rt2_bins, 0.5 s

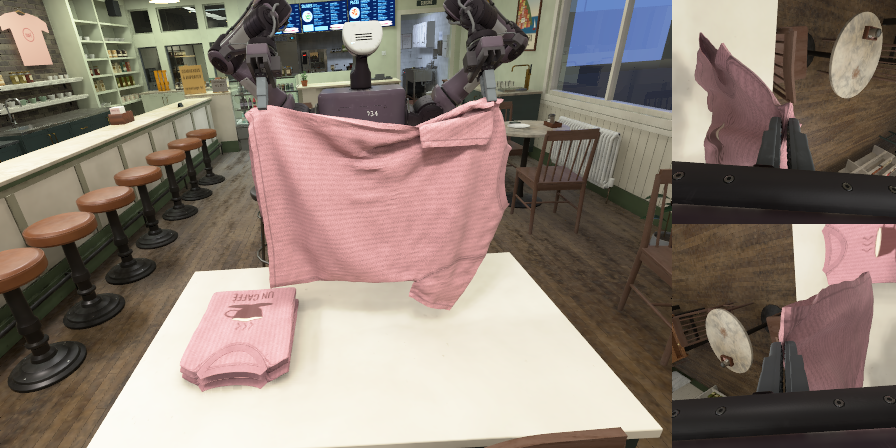R 525 -222 644, 57 3 -82, -82 -6 -57, 2. L 493 293 624, 57 4 -82, 82 6 57, 6. Base. Camera 1416 6 752, -90 -8 -42, -6 100 -7

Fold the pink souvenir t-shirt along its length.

0 128 125 127 129 128 128 251 128 124 129 128 128 128 245 128 161 128
